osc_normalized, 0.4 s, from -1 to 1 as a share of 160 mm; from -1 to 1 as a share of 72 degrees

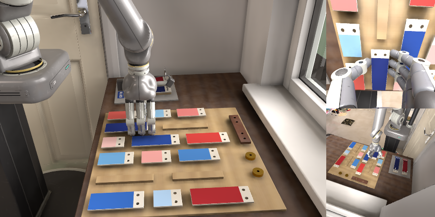R 440 -80 31, 0 -1 -100, 8 -100 1, 48, tips 0 -38 175, 30 33 178, 0 33 177, -30 33 178. Camera 549 -877 548, -5 86 -50, 100 4 -2

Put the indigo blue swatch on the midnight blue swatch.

[0.005, 0.011, 0.194, 0.000, 0.000, 0.000, 0.58, 0.000, 0.006, 0.000, 0.000, -0.007, 0.002, 0.000, -0.007, -0.001, 0.000, 0.000, 0.000]
